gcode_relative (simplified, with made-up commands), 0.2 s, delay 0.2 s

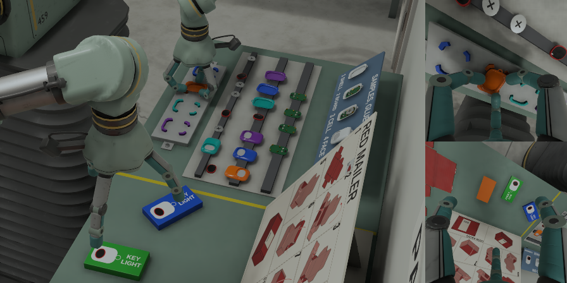R 464 -410 220, 0 0 -100, 0 100 0, 142, tips 0 -82 147, 71 41 147, -71 41 147. L 355 140 5, 0 0 -100, 88 -47 0, 38, tips 0 27 132, 25 -15 132, -22 -13 133. Camera 821 -1009 946, -26 70 -66, 93 36 2

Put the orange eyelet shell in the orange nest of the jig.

T2 G91 G1 X0.0 Y0.0 Z0.0 A0.0 B0.0 C0.0 S36.1
T2 M100 (thumb) 0.0 2.4 1.7
T2 M100 (index) 6.1 -3.3 4.4
T2 M100 (middle) -3.9 0.7 1.3
